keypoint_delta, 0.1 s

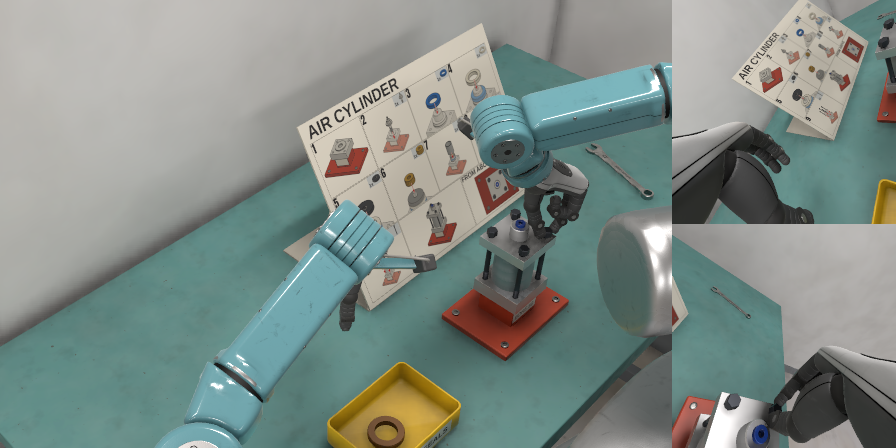R 297 835 949, 0 100 0, 95 0 31, 1, tips 13 35 124, 16 57 125, 7 45 63. L 4 833 806, 0 100 0, 26 0 -96, 57, tips 15 -10 124, 21 -83 126, 4 -83 125. Base. Camera 1005, 0 66 75, 100 0 0

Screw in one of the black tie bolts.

R500499501504501503497501493t502504499i501496499m500500500 L500500500502499496500499505t500500500i500500500m500500500 B500500500
